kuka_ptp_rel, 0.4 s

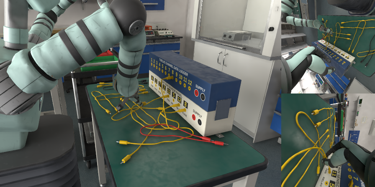R joints 133 35 -131 119 -3 -34 99, 491 36 64, 64 8 -77, -8 100 4, 1, tips 14 30 104, 14 49 106, 6 38 53. L joints 144 103 -91 102 151 -100 -45, 462 350 402, 64 28 -71, 0 93 37, 8, tips 12 -25 104, 13 -54 105, 6 -37 63. Torso joints 177. Base. Camera 218 -733 458, 31 87 -39, 94 -34 -1

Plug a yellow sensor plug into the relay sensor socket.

R: PTP_REL {A1 -2.67, A2 -1.90, A3 -0.11, A4 -9.71, A5 -0.06, A6 4.98, A7 0.27}
R: GRIP(0.0)
R: SET_thumb({thumb_x -0.4, thumb_y -3.3, thumb_z 1.9})
R: SET_index({index_x -0.6, index_y 3.7, index_z 2.1})
L: GRIP(8.3)
